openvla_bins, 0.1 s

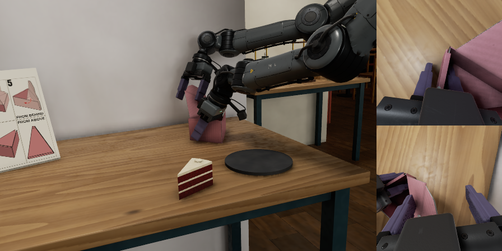R 3 -101 1137, -32 94 -10, -64 -14 75, 94. L 33 29 1038, -44 81 38, 45 -17 88, 26. Base. Camera 306, -6 -97 -24

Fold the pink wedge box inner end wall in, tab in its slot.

128 128 128 128 128 128 255 128 128 128 128 128 128 72 128 128 128
